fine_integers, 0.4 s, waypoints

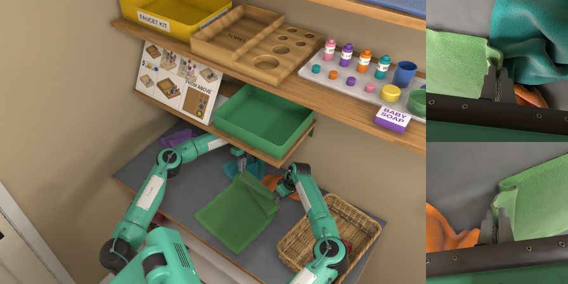R 698 -20 78, -17 25 -95, -95 22 23, 6. L 751 208 83, -26 -17 -95, 95 -22 -23, 5. Base. Camera -155 -385 1362, 54 45 -71, 61 -79 -4
69771,-2025,7795,-18896,24394,4750,566,75052,20759,8281,-23712,-19420,4870,536,0,0,0

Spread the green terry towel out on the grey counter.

65582,-1597,7362,-18758,25445,7565,435,71496,21022,7822,-22200,-18060,6366,489,1,16,-3
